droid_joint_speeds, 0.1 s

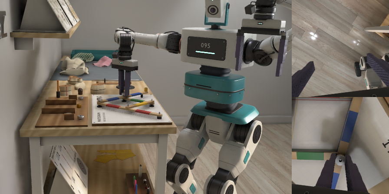R joints 104 77 -100 127 -85 91 46, 344 -321 56, -1 0 -100, 7 -100 0, 23. L joints -33 125 54 89 119 -105 27, 426 370 273, 0 0 -100, 0 -100 0, 128. Torso joints 217. Base. Camera 1542 821 452, -74 -62 -24, -65 76 3

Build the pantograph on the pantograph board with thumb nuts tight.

[-0.08, 0.01, 0.09, 0.01, -0.02, 0.02, 1.97, 1.00, 0.00, 0.00, 0.00, 0.00, 0.00, 0.00, 0.00, 0.00, 0.000, 0.000, 0.000, 0.00]
